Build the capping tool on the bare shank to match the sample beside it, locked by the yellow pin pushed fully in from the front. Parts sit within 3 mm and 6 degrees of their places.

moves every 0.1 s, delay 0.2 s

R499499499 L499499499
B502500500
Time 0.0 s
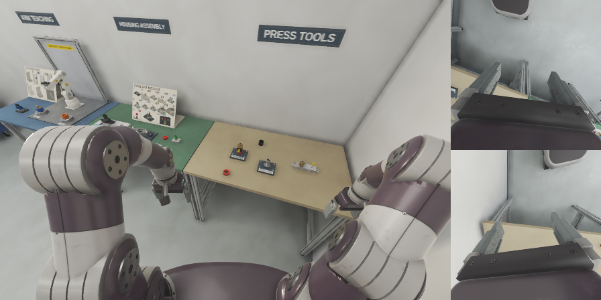C545 R609661322500600500400500502094e577551289 L451652334500600499400500500094e452544287

B509498500
B518497500
B528495500
B536493500
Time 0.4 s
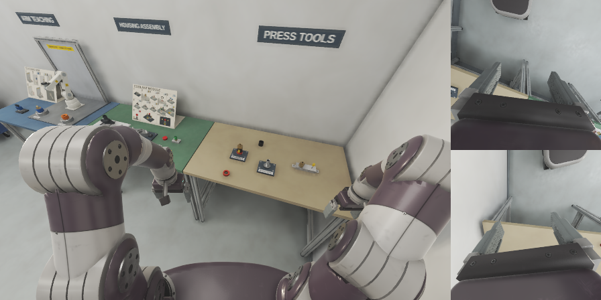C544 R609660323500600500400500502094e577552290 L451652334500600499400500500094e452544288

B544492500
B551491499
B557490499
B561489500
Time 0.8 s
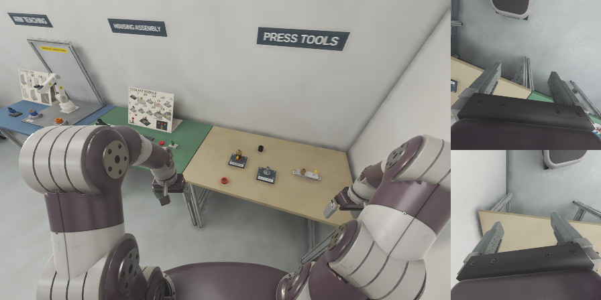C544 R609661323500600500400500502094e576552287 L451652334500600499400500500094e452544285

B565488500
B567488499
L500500500 B568488499
B568488500
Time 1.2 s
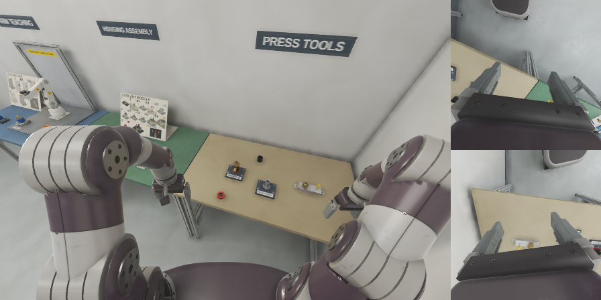C544 R609661322500600500400500502094e576551286 L451652334500600499400500500094e452544284

B566488500
B562489500
B557490499
B551491499
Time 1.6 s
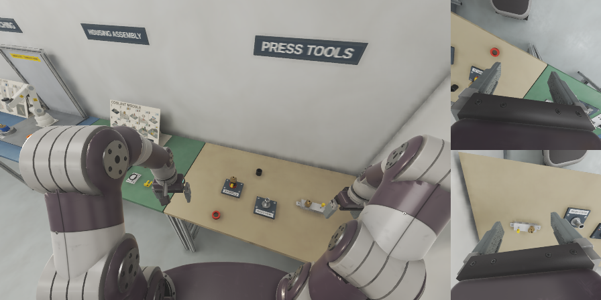C545 R609661322500600499400500502094e576551285 L451652333500600499400500500094e452544283

B545492500
B537493500
B529494500
B519496500
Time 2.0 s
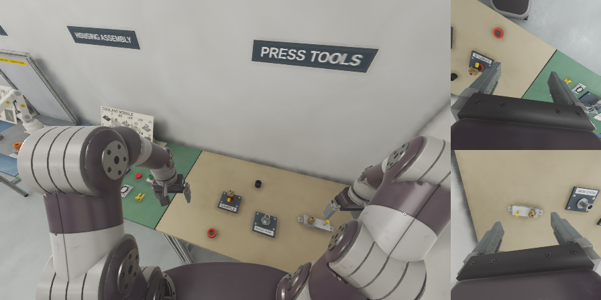C545 R609661321500600499400500502094e577551287 L451652333500600499400500500094e452543285

B510498500
hold
hold
hold
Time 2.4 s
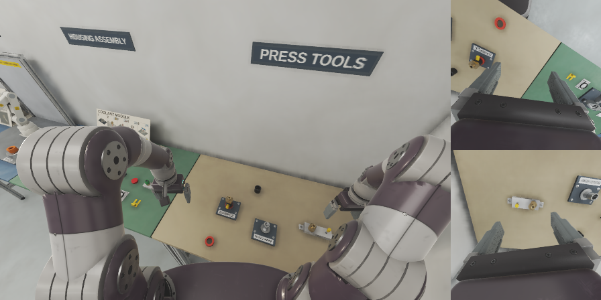C545 R609661321500600499400500502094e576551287 L451652333500600499400500500094e452543285

hold
hold
hold
hold
